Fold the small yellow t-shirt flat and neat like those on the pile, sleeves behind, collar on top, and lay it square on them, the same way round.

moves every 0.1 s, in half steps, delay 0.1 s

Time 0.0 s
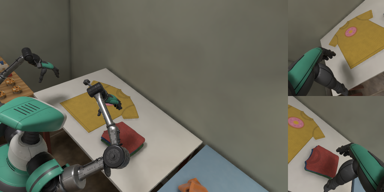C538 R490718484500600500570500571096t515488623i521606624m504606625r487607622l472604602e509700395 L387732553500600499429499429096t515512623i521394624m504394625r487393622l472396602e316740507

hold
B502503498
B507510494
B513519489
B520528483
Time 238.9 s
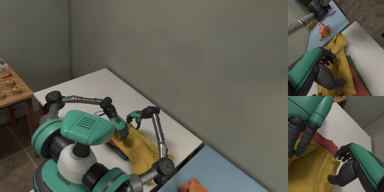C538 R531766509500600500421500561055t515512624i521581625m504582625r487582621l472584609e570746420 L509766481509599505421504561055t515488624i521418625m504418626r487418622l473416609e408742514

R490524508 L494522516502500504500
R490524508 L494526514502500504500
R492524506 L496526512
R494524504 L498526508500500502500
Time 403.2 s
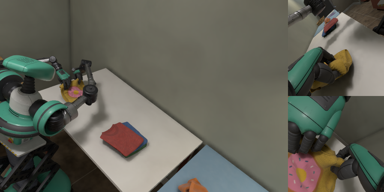C538 R419782622513598488424517563007t516537623i520560626m505559626r487552622l472553609e457737535 L398782597519597485426524563005t515462623i521442627m502443626r487447623l472449610e296754594

R512478490e514484492 L512478490
R512476490 L512476488
R514476490 L514476488
R514474488 L514472488
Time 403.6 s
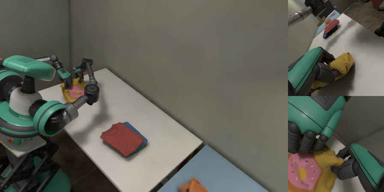C538 R421778620513598489424517563007t516537623i520560626m505559626r487552622l472553609e459734533 L401778595519597485426524563005t515462623i521442627m502443626r487447623l472449610e298753595

R516474488 L516472486
R518474486 L518472484
R520474486 L518472484
R518472484 L520474484
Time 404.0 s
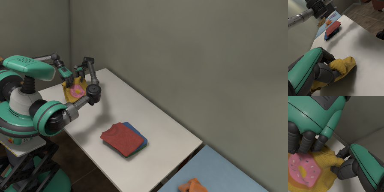C538 R424773617513598489424517563007t516537623i520560626m505559626r487552622l472553609e463732531 L404772593519597485426524563005t515462623i521442627m502443626r487447623l472449610e301752597

R520474484 L522474484e518488510
R522474482 L522474482500498502500
R524476482 L524476480
R526476482 L524476478
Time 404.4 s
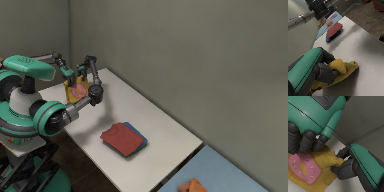C538 R429767614513599489424517563007t516537624i520560626m505559626r487552622l472553609e467730528 L409767589518597485425523562005t515462623i521442627m502443626r487448623l472449610e306750599

R526476480502498502500e522486480 L524476478502500502500
R526474480 L524476480
R524474482 L524474480502498502500r502509496
R522474484 L520474482
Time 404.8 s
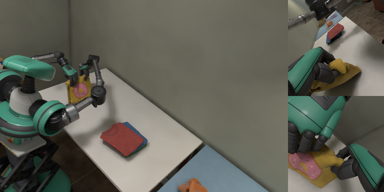C538 R434762609512599490424516563007t516537623i520560626m505559626r487552622l472553609e471727523 L414762585517598486425522563005t515462623i521442627m502443626r487448623l472449610e311748601

R520472486 L518472484
R518472486500500500500 L518472484i499527487
R518472486 L516470484502500502500
R516470486 L514470484
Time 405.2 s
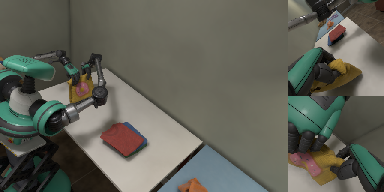C538 R438757606512599490424516562007t516537623i520560626m505559626r487552622l472553609e474726520 L418756581516598487424521562005t515462623i520441627m502444626r488449623l472449610e317746602

R514470488 L514470486
R514470490500500502500 L512470488500498500500
R514472492 L512470490
R512472492 L510472490502498502500
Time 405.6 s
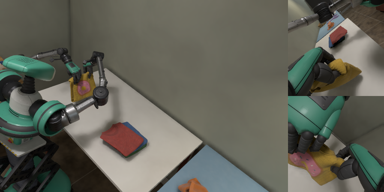C538 R441750603511599490423515562007t516537623i520560626m505559626r487552622l472553609e475724518 L421750578515598488424519562005t515462623i520442627m502444626r488449623l472449610e322743603

R510472492 L510474490
R508474492 L508476490
R508476494502498500500 L506476492
R506478496 L506478492e510482502
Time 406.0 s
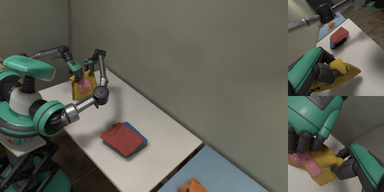C538 R444745602511599490423514562007t516537623i520560626m505559626r487552622l472553609e475722517 L423745576514598489424518562005t515462623i520442627m502444626r488449623l472449610e325740603

R506482496500500500500e500488494 L504480494
R504490498 L502488496
hold
L498500498500500502500
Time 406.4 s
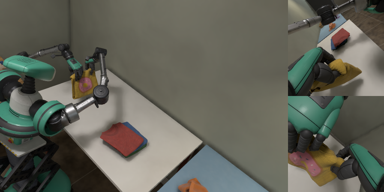C538 R445741601511599491423514562007t516537623i520560626m505559626r487552622l472553609e475720517 L424741575514598489424518562005t515462623i520442627m502444626r488449623l472449610e327737603

R500500500
L500500500
hold
hold
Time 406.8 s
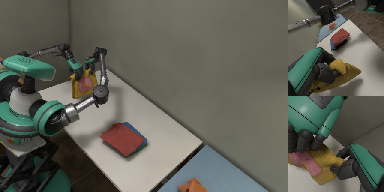C538 R445741601511599491423514562007t516537623i520560626m505559626r487552622l472553609e475720517 L424741575513598489423517562005t515462623i520442627m502444626r488449623l472449610e327737603

hold
hold
hold
hold
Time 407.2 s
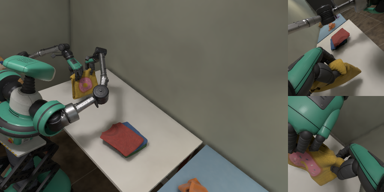C538 R445741601511599491423514562007t516537623i520560626m505559626r487552622l472553609e475720517 L424741575513598489424517562005t515462623i520442627m502444626r488449623l472449610e327737603

hold
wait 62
B500499500
B499495500
B497489500
